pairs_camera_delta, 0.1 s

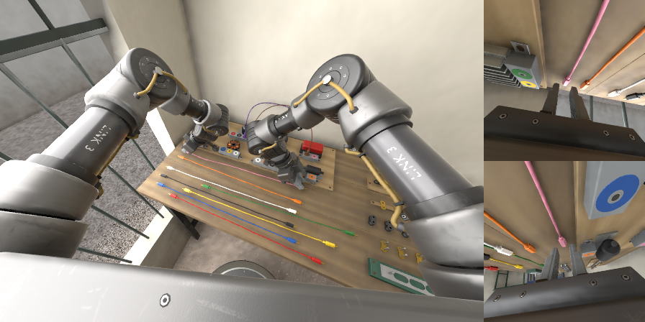R 231 87 629, 62 66 43, 36 -72 59, 21. L -255 -59 747, -61 26 74, -40 71 -58, 21. Base. Camera 576, 0 -63 -78

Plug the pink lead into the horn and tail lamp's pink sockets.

R: position x=+0 y=+7 z=+10 rotation rx=+0.1 ry=+0.0 rz=+0.0 | L: position x=+0 y=+8 z=+9 | base forward=+0 left=+0 turn_left=+0.0
